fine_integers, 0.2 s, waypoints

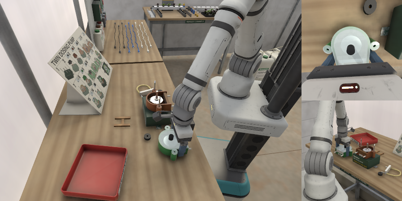R 336 377 24, 0 0 -100, 32 -95 0, 92. Base. Camera 388 801 575, 10 -76 -64, -99 -16 3
33635,37725,2443,30971,5031,35,9162,0,0,0

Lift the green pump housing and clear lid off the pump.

33639,37729,1722,30982,5033,71,8175,13,0,0
